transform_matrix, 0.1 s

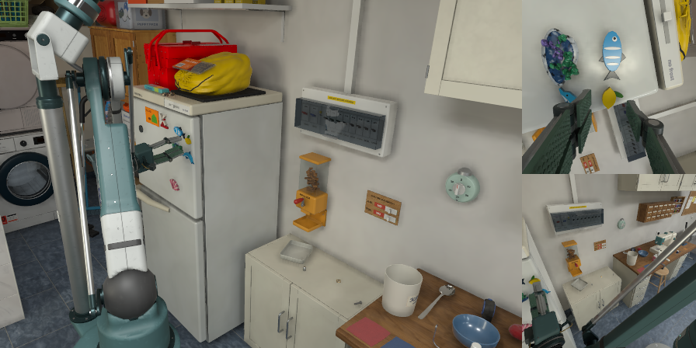R 598 720 1278, 99 0 14, -13 -28 95, 58. Camera -297 -848 1845, 63 69 -37, 75 -67 3
matrix: -0.036 -0.132 0.991 0.598 0.961 -0.277 -0.002 0.720 0.275 0.952 0.137 1.278; gripper: 0.058

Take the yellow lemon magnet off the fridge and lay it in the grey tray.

matrix: -0.021 -0.052 0.998 0.615 0.959 -0.282 0.005 0.718 0.281 0.958 0.056 1.287
